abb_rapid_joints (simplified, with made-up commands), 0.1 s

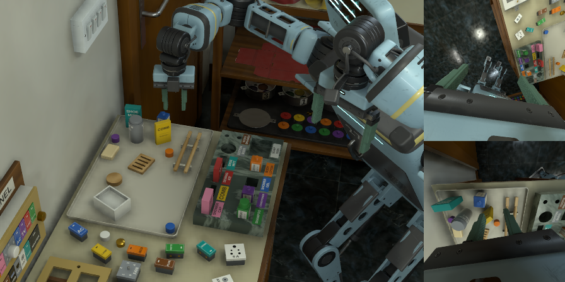R joints 142 77 -103 108 -83 95 -28, 451 -441 116, 0 1 -100, -85 53 1, 39. L joints 170 31 -88 88 133 -115 80, 399 159 434, 0 -1 -100, 22 -98 1, 110. Torso joints 336. Base. Camera 1148 894 1255, -40 -65 -64, -86 50 3
T_ROB_R: MoveAbsJ [141.7,77.5,-102.9,107.9,-83.5,94.8,-27.7], v10, fine, tool0;
T_ROB_R: g_MoveTo 39.5;
T_ROB_L: MoveAbsJ [169.7,31.5,-87.9,88.1,133.2,-115.3,80.1], v10, fine, tool0;
T_ROB_L: g_MoveTo 110.0;
Set_torso [336.0];
Set_base [0.0,0.0,0.0];

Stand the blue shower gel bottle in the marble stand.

T_ROB_R: MoveAbsJ [139.7,77.5,-102.6,101.9,-84.8,93.8,-17.9], v300, fine, tool0;
